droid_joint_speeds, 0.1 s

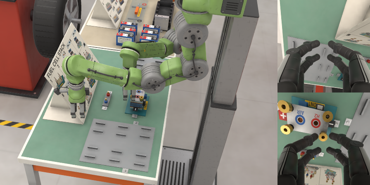R joints -53 -11 40 83 120 148 70, 309 105 93, 0 -1 -100, -23 97 0, 23, tips 18 -19 147, 18 20 147, -18 13 144, -18 -14 144. L joints 12 -13 65 55 127 139 -144, 491 289 128, 0 0 -100, 21 -98 0, 17, tips 18 17 147, 18 -16 147, -18 -16 147, -18 16 147. Torso joints 833. Base. Camera 117 1385 1296, 8 -73 -67, -99 -16 5

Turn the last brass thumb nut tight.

[-0.08, -0.14, 0.31, -0.24, 0.18, -0.20, -1.81, 0.82, 0.000, 0.000, 0.000, 0.000, 0.000, 0.000, 0.000, 0.009, -0.002, 0.000, 0.000, 0.000, 0.00, 0.00, 0.00, 0.00, 0.00, 0.00, 0.00, 0.87, 0.000, 0.000, 0.000, 0.000, 0.000, 0.000, 0.000, 0.000, 0.000, 0.000, 0.000, 0.000, 0.000, 0.000, 0.000, 0.00]
